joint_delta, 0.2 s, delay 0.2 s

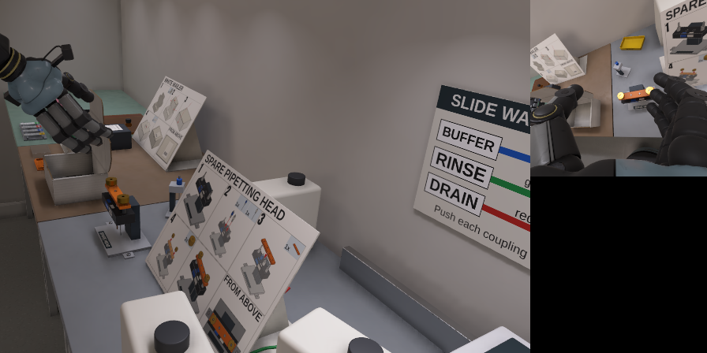R joints 29 6 10 134 91 34 -1, 650 -43 328, 70 36 -62, 6 -89 -45, 118, tips 0 -74 176, 30 67 178, 0 67 178, -30 67 178. Torso joints 476. Camera 636 -1048 592, 38 85 -37, 92 -37 8

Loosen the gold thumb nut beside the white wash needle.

R464515492427252453892471t500513499i500481500m500481500r500481500
